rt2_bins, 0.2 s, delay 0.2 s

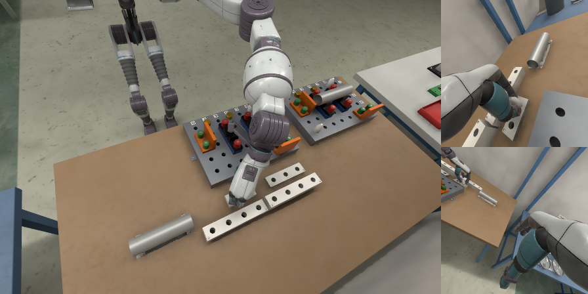R 543 -404 315, 0 0 -100, 100 0 0, 119, tips 21 -14 152, 30 130 154, 6 130 155. L 1021 134 49, 3 -3 -100, -76 64 -4, 7, tips 22 -37 153, 24 -75 155, 9 -54 86. Base. Camera 1169 -41 674, -45 27 -85, 38 92 9

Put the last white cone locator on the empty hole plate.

0 128 128 128 128 128 128 0 128 128 128 128 128 128 128 128 128 105 123 146 128 128 137 255 128 128 128 128 128 128 128 128 126 128 128 128
